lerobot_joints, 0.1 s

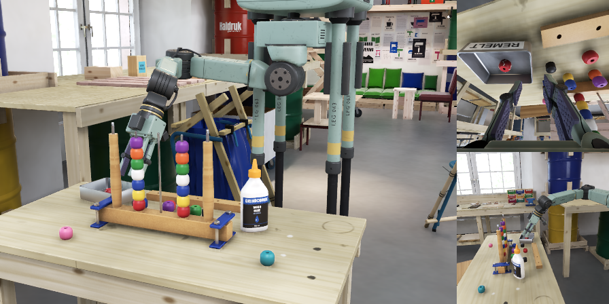R joints 87 96 -94 116 -108 60 -134, 740 -238 86, 52 -10 -85, 18 98 0, 40. Torso joints 612. Camera 1731 499 414, -88 -41 -23, -42 91 0
{"j1.pos": 86.9, "j2.pos": 96.4, "j3.pos": -93.7, "j4.pos": 115.9, "j5.pos": -108.4, "j6.pos": 60.2, "j7.pos": -133.9, "grip.pos": 34, "t1.pos": 611.9}

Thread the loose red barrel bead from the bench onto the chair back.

{"j1.pos": 82.8, "j2.pos": 94.7, "j3.pos": -94.4, "j4.pos": 119.7, "j5.pos": -111.4, "j6.pos": 60.8, "j7.pos": -132.0, "grip.pos": 34, "t1.pos": 615.7}
